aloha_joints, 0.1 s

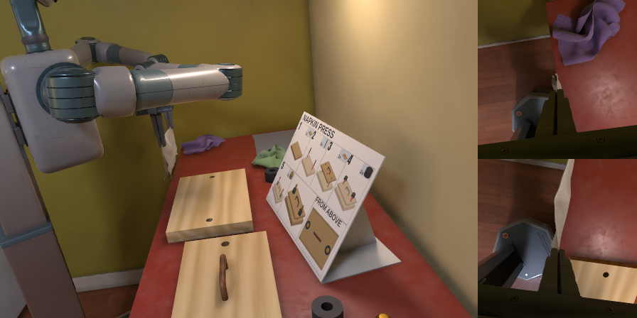R joints 82 -4 -87 114 -96 97 -122, 371 137 160, 0 0 -100, 86 -52 0, 2. L joints 108 61 -118 123 91 -76 119, 490 333 160, -1 0 -100, 86 -52 0, 2. Torso joints 750. Base. Camera -57 -1135 565, 47 81 -36, 83 -54 -14
[1.894, 1.057, -2.057, 2.154, 1.594, -1.319, 2.084, 0.01, 1.424, -0.068, -1.518, 1.983, -1.679, 1.687, -2.131, 0.01, 0.750, 0.000, 0.000, 0.000]

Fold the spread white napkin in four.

[1.858, 1.007, -2.062, 2.111, 1.583, -1.305, 2.092, 0.00, 1.398, -0.030, -1.528, 1.973, -1.699, 1.662, -2.165, 0.00, 0.750, 0.000, 0.000, 0.000]
